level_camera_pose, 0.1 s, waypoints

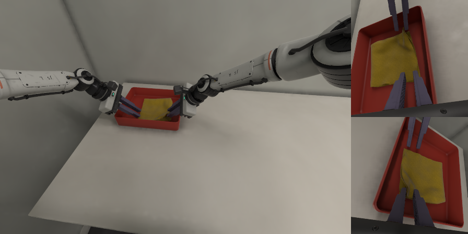R -24 452 481, -52 78 34, 4 -38 93, 18. L -182 453 482, 53 81 24, -4 31 -95, 19. Base. Head 0 45. Camera 1304, 0 71 71, 100 0 0
R494613370448578534504462593018 L454613371553581524496531405019 B500500500 E500500

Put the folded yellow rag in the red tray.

R497608368447578535504461592021 L451609369553581524496531405019 E496498
